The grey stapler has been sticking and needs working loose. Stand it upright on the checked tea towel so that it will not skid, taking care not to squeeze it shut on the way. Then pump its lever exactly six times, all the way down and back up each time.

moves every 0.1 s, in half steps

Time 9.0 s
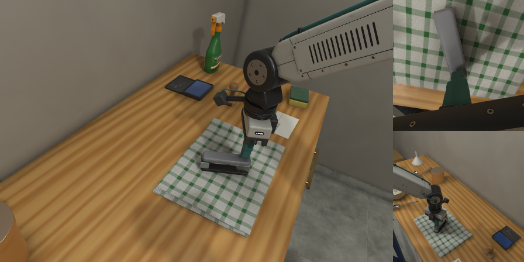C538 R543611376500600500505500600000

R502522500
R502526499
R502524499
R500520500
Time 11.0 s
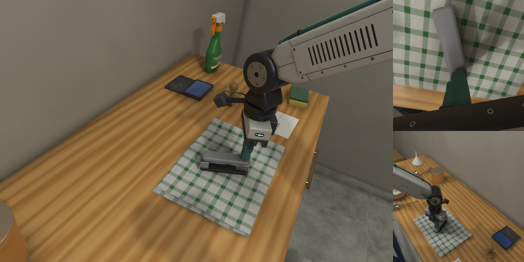C538 R543612376500600500505500600000

R500518500
R502536499
R502528499
R500510500
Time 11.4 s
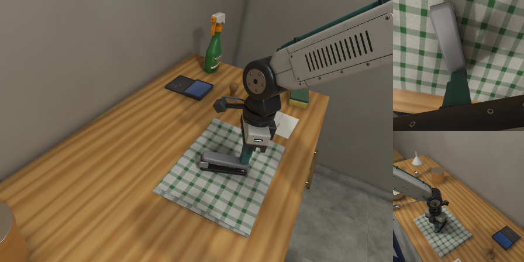C538 R543615376500600501505499600000

R500494500
R500476500
R500478500
R500496500
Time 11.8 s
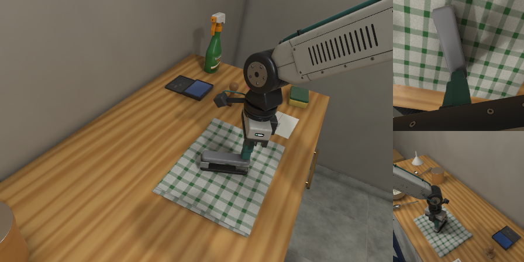C538 R543612376500600500505500600000

R500518498
R502536499
R502528500
R500510500
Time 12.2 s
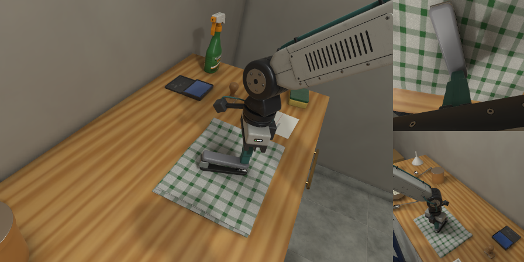C538 R543615376500600501505499600000

R500494500
R498476500
R498478500
R500496500
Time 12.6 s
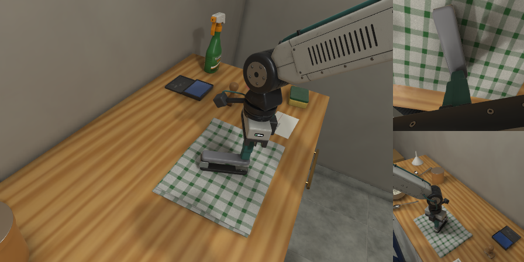C538 R543612376500600500505500600000

R502518500
R502536499
R502528499
R500510500
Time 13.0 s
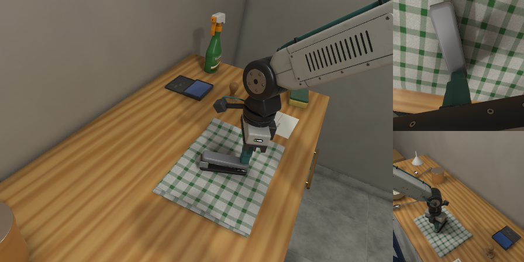C538 R543615376500600501505499600000

R500494500
R498476500
R498478500
R500496500
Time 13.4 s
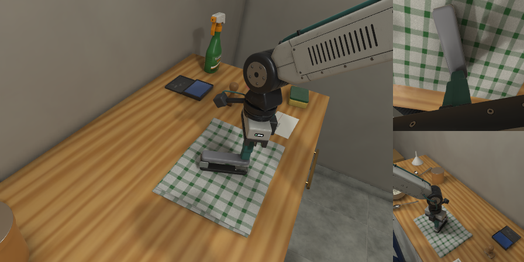C538 R543612376500600500505500600000

R502518500
R502536499
R502528499
R500510500
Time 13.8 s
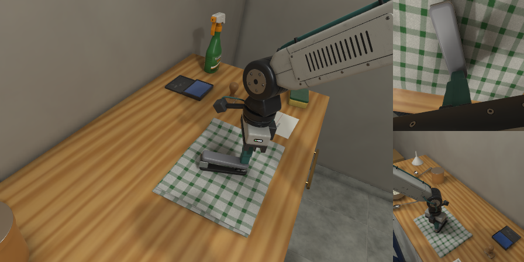C538 R543615376500600501505499600000

R500490500
R498470500
R498476500
R500492500
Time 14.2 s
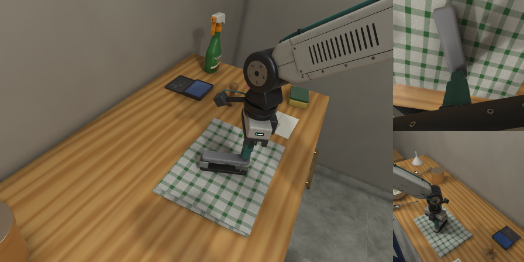C538 R543611376500600500505500600000

hold
R500498500
R500494500500500500540
R500474500
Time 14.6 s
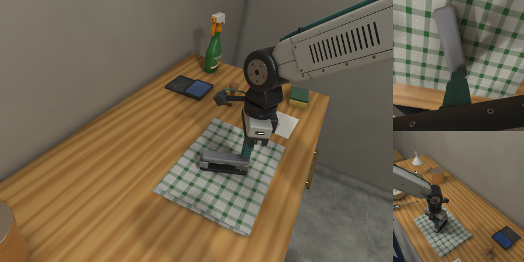C538 R543610376500600500505500600000

R500452500500500500540
R500428500500500500540
R500412500500500500540
R500416500500500500535
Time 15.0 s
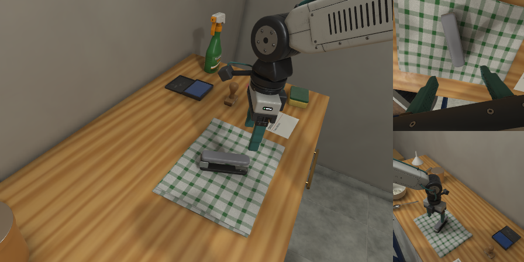C538 R543593376500600501505499600080

R500430500
R500460500
R500488500
hold
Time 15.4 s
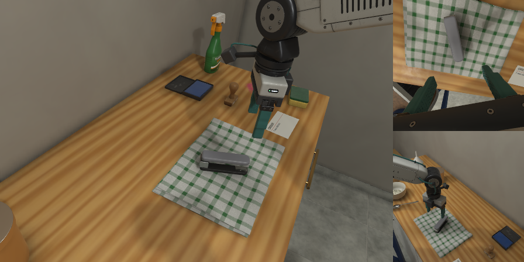C538 R543586376500600500505500600080

hold
hold
hold
hold
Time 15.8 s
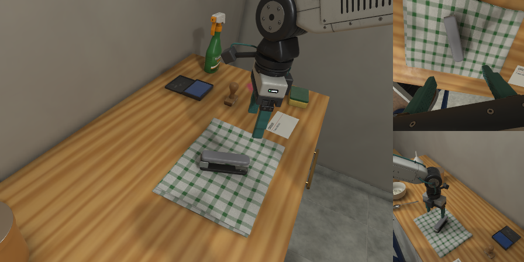C538 R543586376500600500505500600080

hold
hold
hold
hold
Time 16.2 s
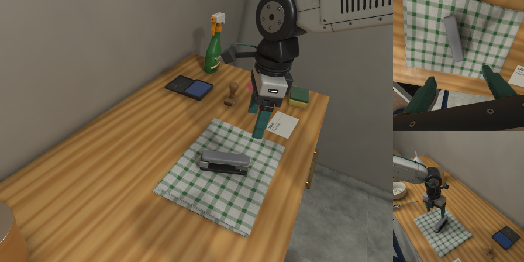C538 R543586376500600500505500600080

done
